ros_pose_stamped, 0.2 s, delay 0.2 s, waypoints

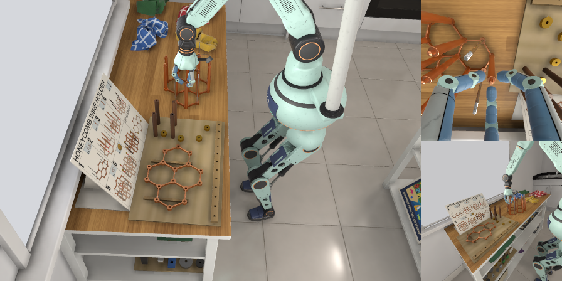R 425 -47 150, -1 -1 -100, 62 78 -1, 23, tips 0 -20 146, 16 9 146, -17 9 145. Base. Camera 570 1184 1189, -14 -65 -75, -99 15 6
pose: {position: {x: 0.4253, y: -0.0467, z: 0.1504}, orientation: {x: -0.330, y: -0.944, z: 0.006, w: 0.003}}
gripper: {position: 0.0228}
thumb: {thumb_x: 0.0000, thumb_y: -0.0201, thumb_z: 0.1459}
index: {index_x: 0.0162, index_y: 0.0092, index_z: 0.1456}
middle: {middle_x: -0.0171, middle_y: 0.0093, middle_z: 0.1454}
base: {forward: 0.0000, left: 0.0000, turn_left: 0.000}

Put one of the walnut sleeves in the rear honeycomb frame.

pose: {position: {x: 0.4328, y: -0.0320, z: 0.1784}, orientation: {x: -0.330, y: -0.944, z: 0.001, w: 0.000}}
gripper: {position: 0.0427}
thumb: {thumb_x: 0.0000, thumb_y: -0.0299, thumb_z: 0.1459}
index: {index_x: 0.0255, index_y: 0.0143, index_z: 0.1457}
middle: {middle_x: -0.0254, middle_y: 0.0147, middle_z: 0.1463}
